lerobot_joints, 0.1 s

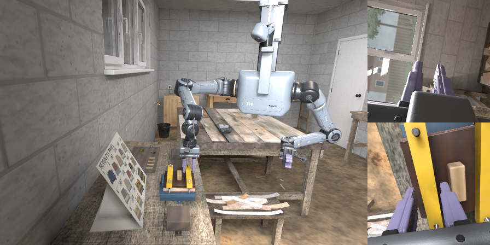R joints 94 36 -113 78 -70 7 -72, 566 -286 113, 0 0 -100, 41 -91 0, 36. L joints -29 35 -54 127 61 8 -86, 327 172 139, 100 -1 -1, -1 -1 -100, 20. Torso joints 441. Base. Camera 1501 65 597, -90 -37 -24, -39 92 3
{"right_j1.pos": 93.9, "right_j2.pos": 36.4, "right_j3.pos": -113.4, "right_j4.pos": 77.5, "right_j5.pos": -69.8, "right_j6.pos": 7.3, "right_j7.pos": -72.4, "right_grip.pos": 38, "left_j1.pos": -29.2, "left_j2.pos": 34.7, "left_j3.pos": -54.1, "left_j4.pos": 126.8, "left_j5.pos": 61.3, "left_j6.pos": 8.0, "left_j7.pos": -86.4, "left_grip.pos": 21, "t1.pos": 440.6, "forward.pos": 0.0, "left.pos": 0.0, "turn_left.pos": 0.0}

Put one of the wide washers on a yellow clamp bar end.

{"right_j1.pos": 96.3, "right_j2.pos": 41.5, "right_j3.pos": -112.2, "right_j4.pos": 83.9, "right_j5.pos": -70.5, "right_j6.pos": 5.8, "right_j7.pos": -71.5, "right_grip.pos": 42, "left_j1.pos": -29.2, "left_j2.pos": 34.6, "left_j3.pos": -54.2, "left_j4.pos": 126.8, "left_j5.pos": 61.3, "left_j6.pos": 8.0, "left_j7.pos": -86.5, "left_grip.pos": 21, "t1.pos": 440.5, "forward.pos": 0.1, "left.pos": 0.1, "turn_left.pos": 0.0}
